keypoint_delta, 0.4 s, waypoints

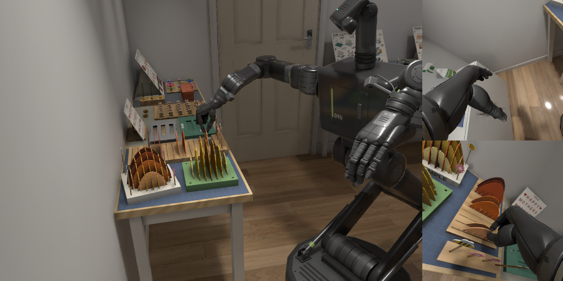R -55 540 1355, -10 99 -1, -99 -10 -5, 0, tips 15 39 124, 17 51 125, 6 44 73, -10 41 65, -21 39 58. L 341 399 711, 0 100 0, 87 0 49, 96, tips 15 12 123, 21 -106 124, 4 -106 125, -13 -107 122, -28 -104 102. Base. Camera 629, -2 40 92, 100 5 0

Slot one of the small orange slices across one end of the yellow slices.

R500491500501499501501499501t501512496i502487495m500500495r500500495l500500496 L500500500 B500500500
